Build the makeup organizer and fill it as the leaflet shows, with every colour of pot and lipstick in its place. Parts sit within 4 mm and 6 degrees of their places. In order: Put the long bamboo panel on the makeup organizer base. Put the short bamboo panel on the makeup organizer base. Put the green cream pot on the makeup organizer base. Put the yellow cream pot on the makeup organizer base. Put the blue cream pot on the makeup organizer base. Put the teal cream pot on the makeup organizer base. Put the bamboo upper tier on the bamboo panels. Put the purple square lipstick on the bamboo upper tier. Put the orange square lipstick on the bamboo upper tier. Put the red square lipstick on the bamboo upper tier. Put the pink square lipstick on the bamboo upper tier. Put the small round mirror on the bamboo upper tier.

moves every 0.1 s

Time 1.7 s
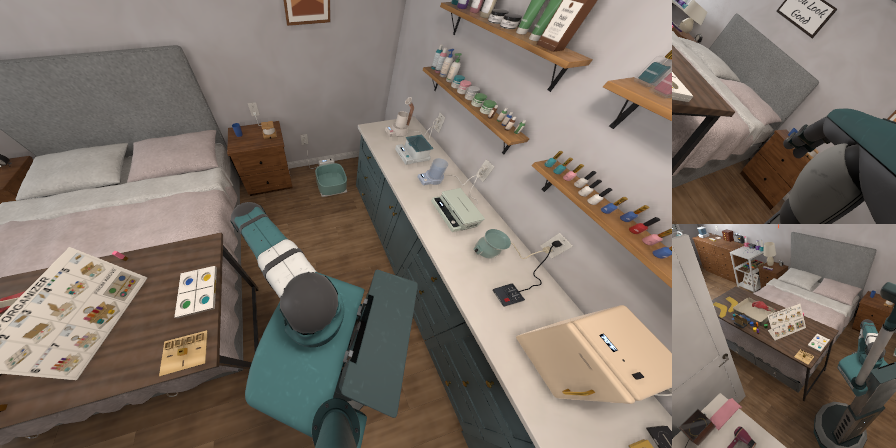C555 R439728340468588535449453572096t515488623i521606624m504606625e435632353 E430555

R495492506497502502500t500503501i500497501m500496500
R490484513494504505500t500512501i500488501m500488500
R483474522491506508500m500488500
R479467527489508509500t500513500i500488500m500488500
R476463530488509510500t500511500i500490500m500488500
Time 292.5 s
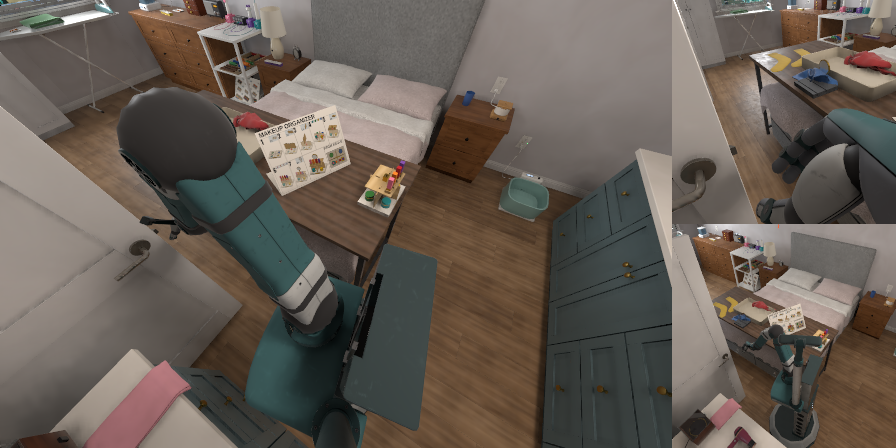C555 R374643349435573479480510597027t515525624i521568625m504568625e460533304 E430555

R499501502 B564498455
B568498452
B571498451
B572497450
B572497449
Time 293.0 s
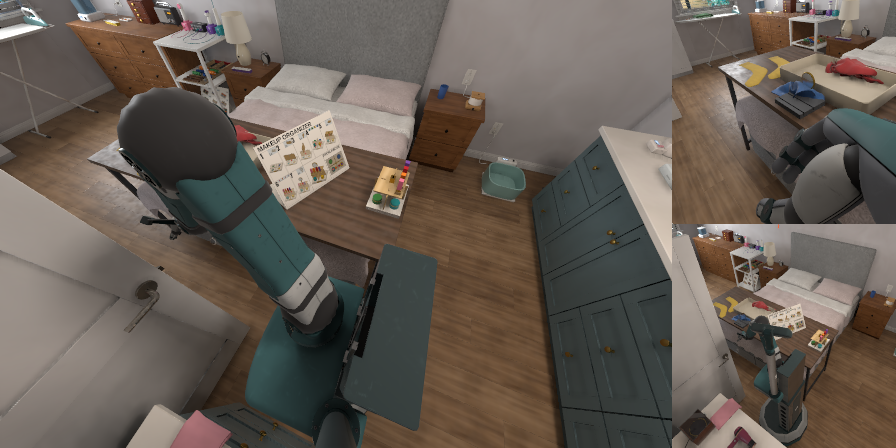C555 R375643349435573479480510597027t515525624i521568625m504568625e461533304 E430555

B570497452
B567497455
B563498457
B557498462
B550498466
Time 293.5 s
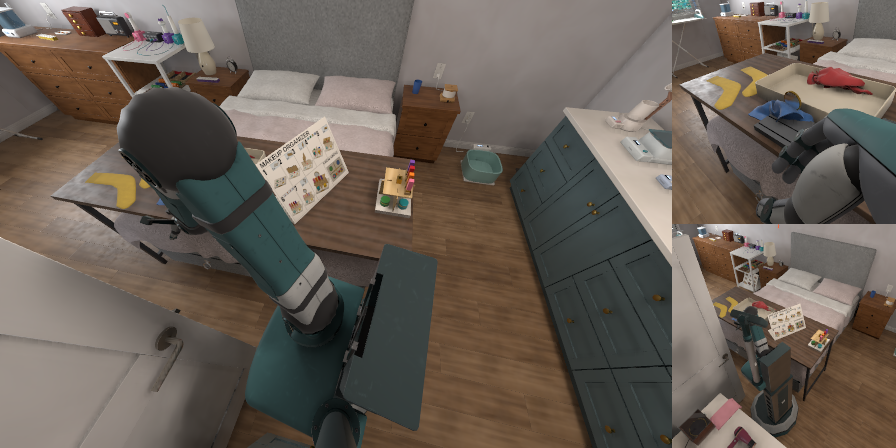C555 R375643349435573479480510597027t515525624i521568625m504568625e461533303 E430555

B542499471
B534499478
R501499499 B524499484
R501499499 B514500490
B506500494
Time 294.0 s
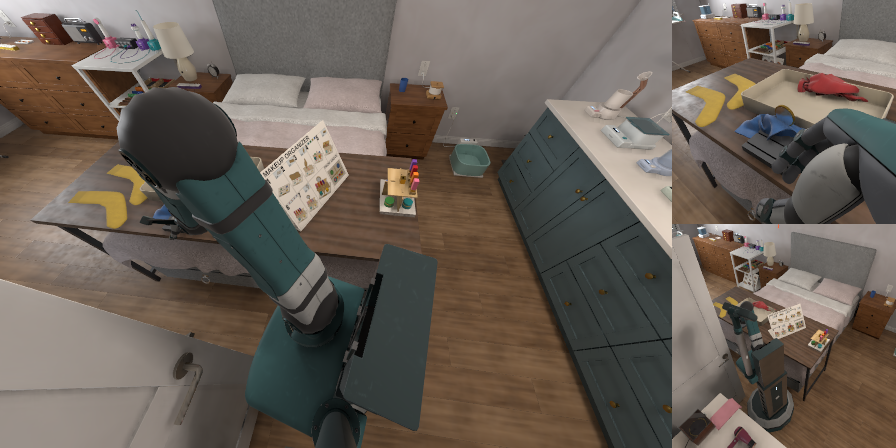C555 R375643349435573479480510597027t515525624i521568625m504568625e461533303 E430555

B506500486
B512499470
R499501502 B520499453
B527498441
B530498434
